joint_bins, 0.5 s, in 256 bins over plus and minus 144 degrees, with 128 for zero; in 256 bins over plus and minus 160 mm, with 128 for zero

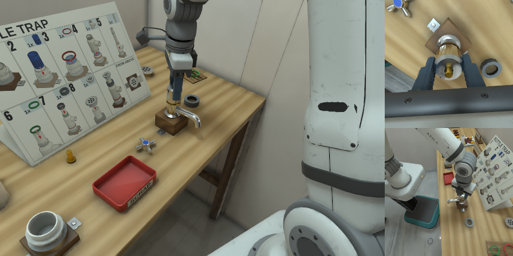R joints 6 25 109 0 46 -77, 556 -54 944, 0 0 -100, 94 -33 0, 39. Torso joints 482. Camera 51 268 1332, 59 -47 -65, -53 -84 12

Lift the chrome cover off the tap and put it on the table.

128 128 128 128 128 82 71 128
